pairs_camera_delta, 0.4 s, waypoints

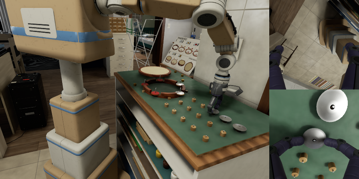R 365 102 759, -3 92 40, -72 26 -65, 37, tips 0 -27 130, 0 26 130. L -466 -443 1104, -3 92 40, 88 21 -42, 126, tips 0 75 146, 0 -74 147. Base. Camera 1290, 3 -92 -40

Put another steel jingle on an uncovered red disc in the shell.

R: position x=-3 y=-37 z=-7 grip=-15 thumb thumb_x=+0 thumb_y=+3 thumb_z=-1 index index_x=+0 index_y=-4 index_z=-1 | L: position x=+0 y=+0 z=+0 | base forward=+0 left=+0 turn_left=+0.0
